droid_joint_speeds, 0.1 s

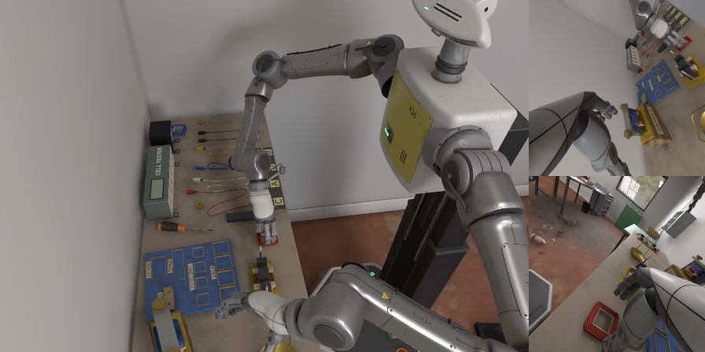R joints 61 44 -95 92 -76 27 129, 472 -33 56, 0 1 -100, -4 100 1, 75, tips 11 5 134, 26 97 136, 7 97 135, -11 43 71. L joints 6 77 1 125 75 -53 -31, 579 434 341, 47 18 -87, -50 86 -9, 104, tips 9 10 133, 25 -112 135, 6 -113 135, -11 -113 131. Torso joints 917. Base. Camera 592 756 1109, -10 -70 -71, -99 14 0

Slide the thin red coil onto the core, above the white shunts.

[-0.09, -0.06, 0.01, -0.12, 0.02, -0.01, -0.11, 0.27, 0.000, 0.000, 0.000, 0.000, 0.000, 0.000, 0.000, 0.000, 0.000, 0.000, 0.000, 0.000, 0.01, 0.00, 0.00, -0.01, 0.00, 0.00, 0.00, 0.00, 0.000, 0.000, 0.000, 0.000, 0.000, 0.000, 0.000, 0.000, 0.000, 0.000, 0.000, 0.000, -0.001, 0.000, 0.000, 0.00]
